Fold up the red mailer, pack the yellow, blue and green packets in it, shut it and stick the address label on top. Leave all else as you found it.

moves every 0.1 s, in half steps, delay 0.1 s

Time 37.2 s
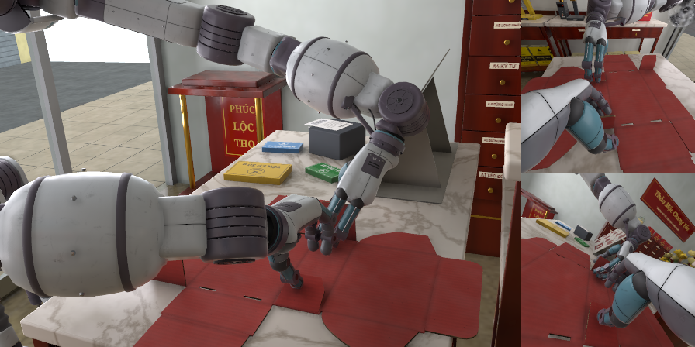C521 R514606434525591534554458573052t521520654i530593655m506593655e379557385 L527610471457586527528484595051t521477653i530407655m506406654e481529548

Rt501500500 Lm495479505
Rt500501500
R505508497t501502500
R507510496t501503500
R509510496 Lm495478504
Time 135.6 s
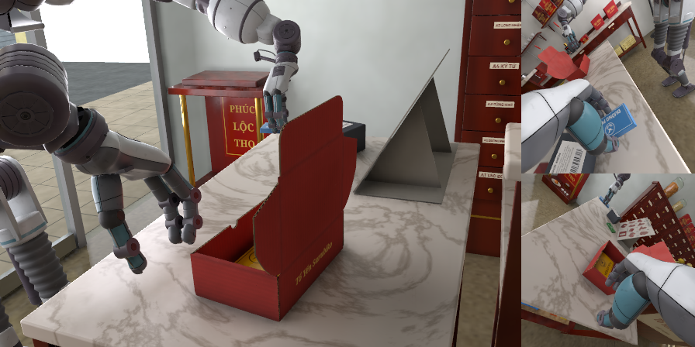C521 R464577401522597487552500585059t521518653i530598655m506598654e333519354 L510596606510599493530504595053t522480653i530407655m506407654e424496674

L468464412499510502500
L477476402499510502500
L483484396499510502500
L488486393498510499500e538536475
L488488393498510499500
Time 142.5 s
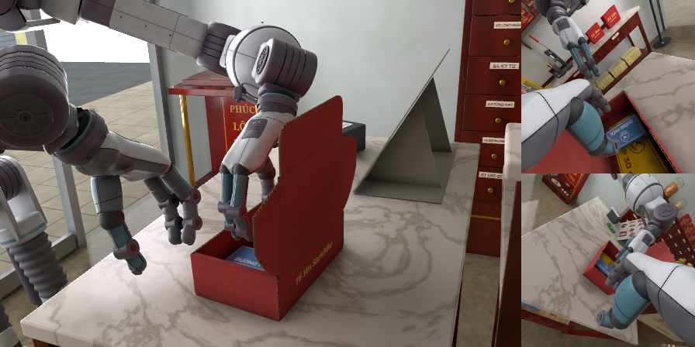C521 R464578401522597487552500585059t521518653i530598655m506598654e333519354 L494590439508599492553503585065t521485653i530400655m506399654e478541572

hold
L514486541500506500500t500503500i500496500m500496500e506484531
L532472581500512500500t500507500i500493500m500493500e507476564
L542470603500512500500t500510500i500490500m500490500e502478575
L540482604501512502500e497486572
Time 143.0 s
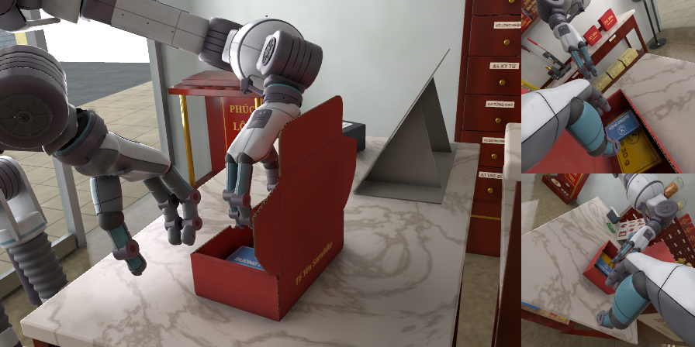C521 R464578401522597487552500585059t521518653i530598655m506598654e333519354 L497586447508599491556503583071t521488653i530396655m506396654e479538579

L542486603502514501500e496486569
L542492603502514501500e494486567
L540496602502512501500e490488566
L542500603502512501500e487488561
L542504603501512502500e487488556
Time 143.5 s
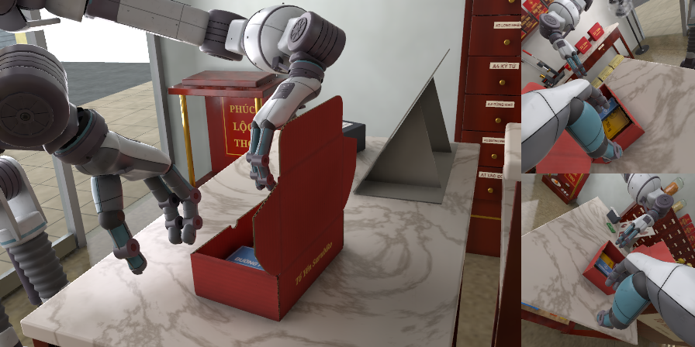C521 R464578401522597487552500585059t521518653i530598655m506598654e333519354 L507583475507599490566503575086t521495653i530389655m506389654e477534598

L542508603501512502500e487488555
L542510603502512501500e486488552
L542506603502510501500e487486548
L542504603502510501500e485486546
L542508605502510501500e487488540
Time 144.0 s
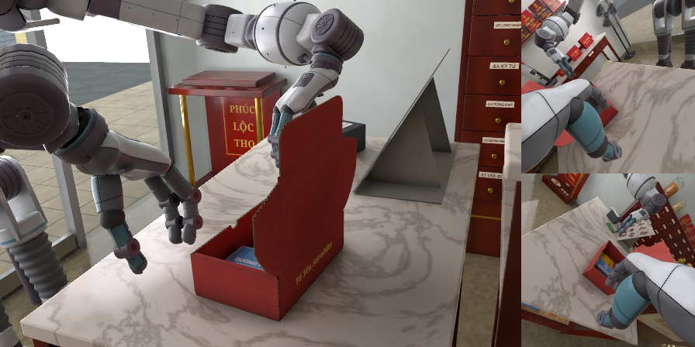C521 R464577401522597487552500585059t521518653i530598655m506598654e333519354 L518584503505599489573503568086t521495653i530389655m506389654e473531613

L542508603502510501500e488486538
L542506603502508501500e489484534
L540508602502508501500e489488532
L540508602502508499500e490488528
L539516600502506499500e492490523
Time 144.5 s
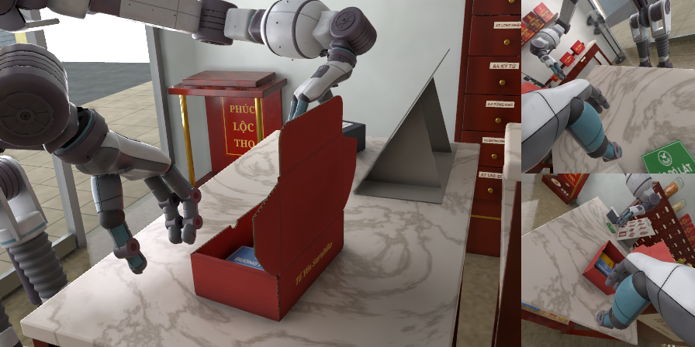C521 R464577401522597487552500585059t521518653i530598655m506598654e333519354 L529586531504599489579504561086t521495653i530389655m506389654e469527623

L535522591502506501500e491494516
L524552565502504501500e495508503
L515572535
L509550513
hold
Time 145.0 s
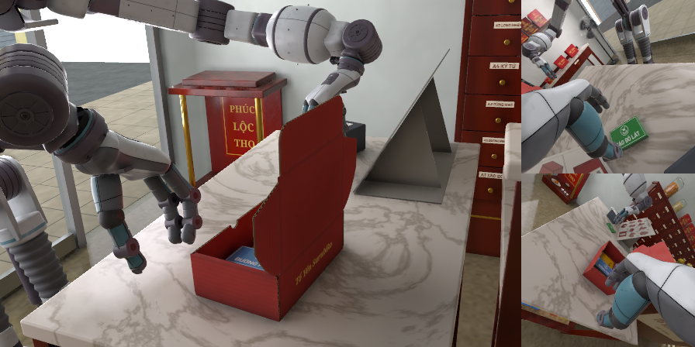C521 R464578401522597487552500585059t521518653i530598655m506598654e333519354 L536597551503599489582504558086t521495653i530389655m506389654e467528626

L498500499
hold
hold
hold
L500536500500504500500t500495500i500503500m500504500
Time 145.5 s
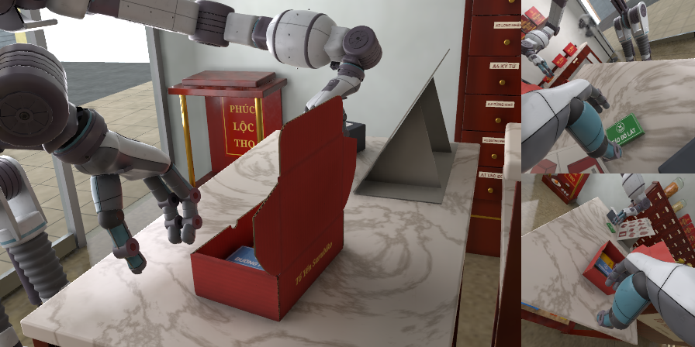C521 R464577401522597487552500585059t521518653i530598655m506598654e333519354 L536599552504599490582503558086t521495653i530389655m506389654e466529626

L499570502t500492500i500507500m500507500
L498572501499502502500t500489500i500510500m500510500
L501548502500502500500t500488500i500511500m500511500
L500524500t500489500i500511500m500511500
Lt500490500i500511500m500511500
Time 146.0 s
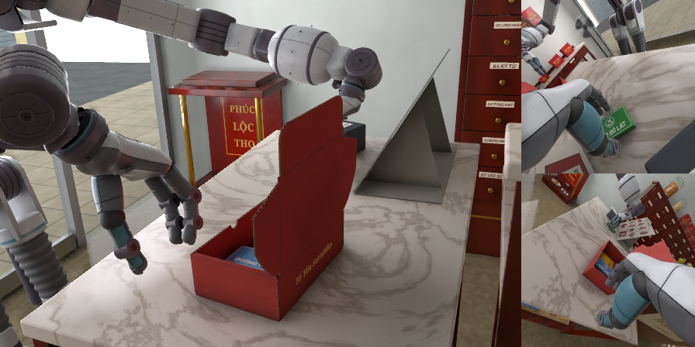C521 R464577401522597487552500585059t521518653i530598655m506598654e333519354 L536612552503599489583504555066t521485653i530399655m506399654e466535622

Lt500491500i500510500m500510500
Lt500501500i500501500m500499500
Lt501495499i500502499m500499499
Lt501490499i500504499m500500499
Lt501489499i500506499m500503499
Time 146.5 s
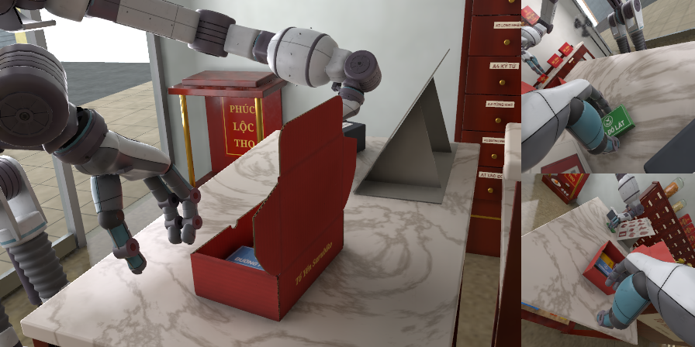C521 R464578401522597487552500585059t521518653i530598655m506598654e333519354 L536613552503599489583503555055t521480653i530405655m506405654e466535622

Lt501488498i500508499m500505499
Li500509499m500506499
hold
Lt501488499
hold
L502494501
L502466501e503480511
L501434498e503468519
L497416489500496500500e501468521
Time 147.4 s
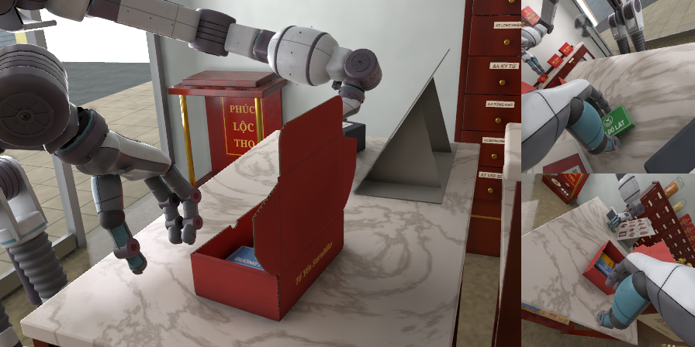C521 R464578401522597487552500585059t521518653i530598655m506598654e333519354 L536610552503599490583503555053t521480653i530406655m506406654e467534623

L490418476500494500500e500474516
L481436447499488502500e500484508
L472458420499480502500e502496499
L468474404499476502500e502504494
L468478398498476499500e503506488
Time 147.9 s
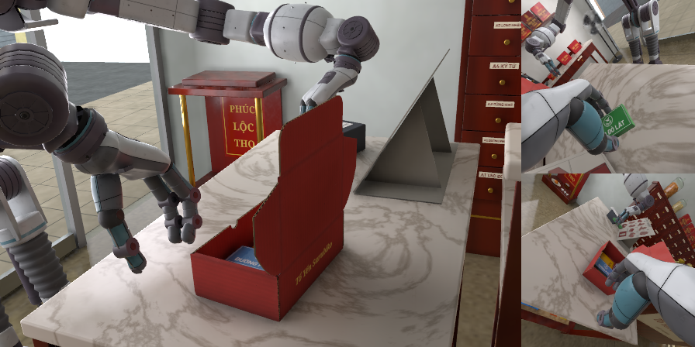C521 R464578401522597487552500585059t521518653i530598655m506598654e333519354 L532592541504599490577503563053t521480653i530407655m506406654e467528626

L464482397498476499500e506508485
L462480398498476499500e507508483
L459480400498478499500e508510479
L459478400498480499500e511508474
L458484397498484501500e514508464
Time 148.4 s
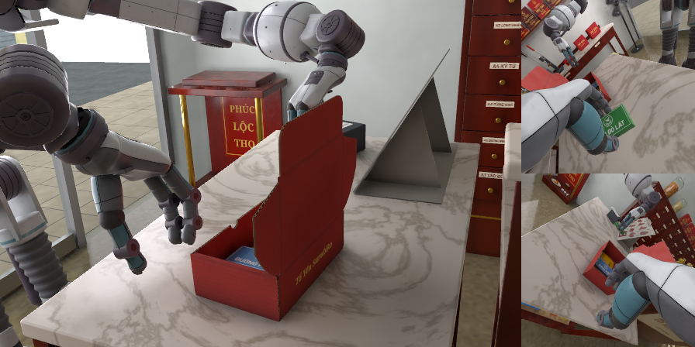C521 R464577401522597487552500585059t521518653i530598655m506598654e333519354 L523586514507599492561502579053t521480653i530407655m506406654e469529622

L460488398498488501500e516510457
L462488396e519510447
L464494397498496499500e519512437
L466494395e519512431
L466492395e518510426
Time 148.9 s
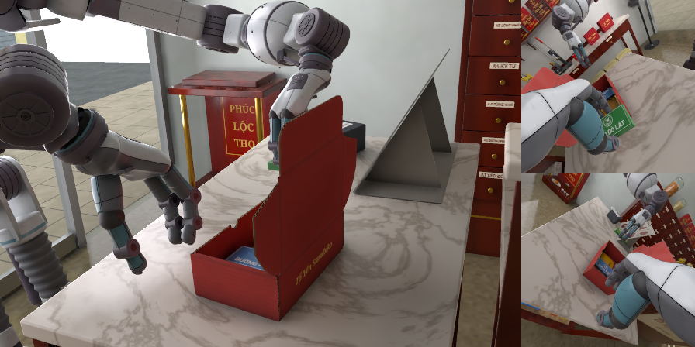C521 R464578401522597487552500585059t521518653i530598655m506598654e333519354 L513583486506600493553503585053t521480653i530407655m506406654e474532608

L466498395e517510424
L469500400e514510425
L476524423e506518439
L483548450e497526460
L492538477e495518482
